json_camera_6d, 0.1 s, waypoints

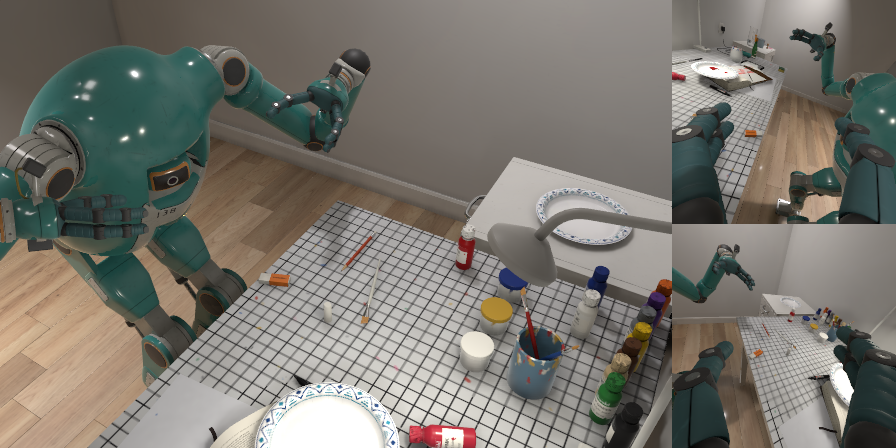R -310 -20 877, 86 -10 50, 51 25 -82, 115, tips 0 -67 146, 12 65 147, -12 65 147. L -70 -194 1194, -47 68 -56, -87 -48 15, 116, tips 0 67 146, 12 -66 147, -12 -66 147. Camera 844, -1 -78 -63
{"right": {"position": [-0.310, -0.020, 0.877], "rotation": [0.047, -0.963, -0.267, 0.511, 0.253, -0.822], "gripper": 0.115, "thumb": [0.000, -0.067, 0.146], "index": [0.012, 0.065, 0.147], "middle": [-0.012, 0.065, 0.147]}, "left": {"position": [-0.070, -0.194, 1.194], "rotation": [0.164, -0.556, -0.815, -0.866, -0.477, 0.151], "gripper": 0.116, "thumb": [0.000, 0.067, 0.146], "index": [0.012, -0.066, 0.147], "middle": [-0.012, -0.066, 0.147]}}

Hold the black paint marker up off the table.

{"right": {"position": [-0.213, 0.026, 0.867], "rotation": [0.235, -0.929, -0.286, 0.330, 0.353, -0.876], "gripper": 0.081, "thumb": [0.000, -0.053, 0.145], "index": [0.012, 0.044, 0.146], "middle": [-0.012, 0.044, 0.146]}, "left": {"position": [-0.057, -0.127, 1.178], "rotation": [0.100, -0.457, -0.884, -0.942, -0.329, 0.063], "gripper": 0.083, "thumb": [0.000, 0.053, 0.146], "index": [0.012, -0.045, 0.147], "middle": [-0.012, -0.045, 0.147]}}
